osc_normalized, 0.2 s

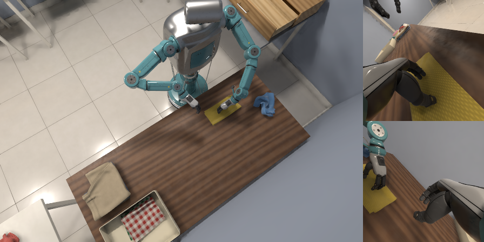R 438 -263 193, 33 8 -94, 92 20 34, 33, tips 15 23 124, 21 70 126, 4 71 125. L 508 -35 21, 0 -1 -100, 0 100 -1, 62, tips 15 -8 124, 21 -85 125, 4 -85 125. Base. Camera 783 -613 1487, -24 16 -96, 55 83 0

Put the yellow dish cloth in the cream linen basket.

[0.000, 0.000, 0.000, 0.000, 0.000, 0.000, 0.30, 0.000, 0.000, 0.000, 0.000, 0.000, 0.000, 0.000, 0.000, 0.000, -0.003, 0.000, 0.001, 0.000, 0.000, 0.000, -0.28, 0.000, 0.000, 0.000, 0.000, 0.000, 0.000, 0.000, 0.000, 0.000, 0.000, 0.000, 0.000]
